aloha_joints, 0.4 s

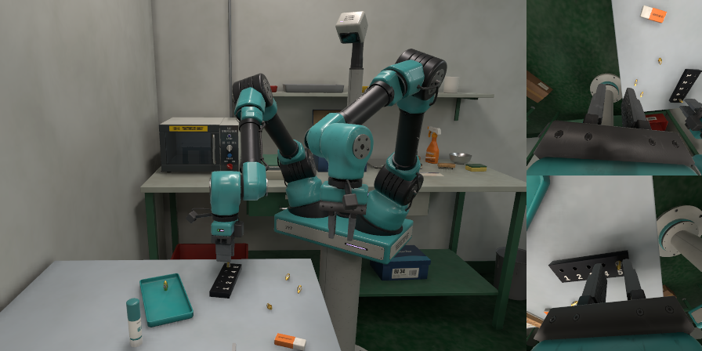R joints -22 49 95 -27 45 104, 661 -43 54, 3 1 -100, -88 -47 -3, 28. L joints -7 30 93 -25 59 39, 653 286 202, 5 1 -100, 34 -94 0, 28. Camera 1369 606 526, -78 -57 -25, -60 80 1
[-0.119, 0.527, 1.616, -0.432, 1.035, 0.688, 0.30, -0.375, 0.852, 1.654, -0.467, 0.788, 1.809, 0.30]

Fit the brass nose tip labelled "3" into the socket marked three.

[-0.119, 0.526, 1.616, -0.432, 1.035, 0.689, 0.30, -0.347, 0.967, 1.445, -0.730, 0.948, 1.913, 0.30]
